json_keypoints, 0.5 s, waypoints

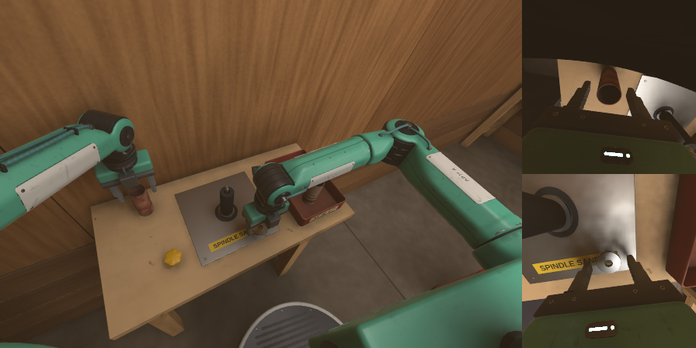R 429 127 23, 1 -1 -100, 21 -98 1, 67. L 568 434 91, 0 0 -100, 20 -98 0, 68. Base. Camera 161 296 638, 57 -28 -77, -29 -95 13
{"right": {"points": [427.5, 128.2, 143.5, 419.8, 169.8, 23.1, 437.8, 85.1, 23.8]}, "left": {"points": [567.5, 433.8, 210.8, 576.4, 390.3, 90.9, 559.0, 476.9, 90.7]}, "base": [0.0, 0.0, 0.000]}

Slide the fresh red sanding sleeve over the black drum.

{"right": {"points": [427.0, 128.1, 139.3, 422.4, 155.0, 19.2, 433.9, 100.9, 19.3]}, "left": {"points": [567.3, 433.2, 196.8, 573.2, 403.8, 76.9, 561.6, 462.0, 76.8]}}
